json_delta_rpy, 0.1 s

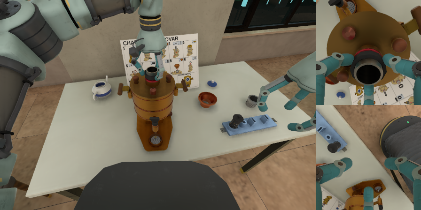R 316 -308 309, 0 0 -100, -55 84 0, 60, tips 0 -38 147, 33 19 146, -33 19 146. L 537 9 275, 0 0 -100, 0 100 0, 53, tips 0 34 146, 30 -17 146, -30 -16 146. Base. Camera 105 -3 572, 67 -1 -74, -2 -100 0

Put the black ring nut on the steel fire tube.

{"left": {"rotation": {"roll": -0.1, "pitch": 0.0, "yaw": -11.8}, "grip": 0.26}}
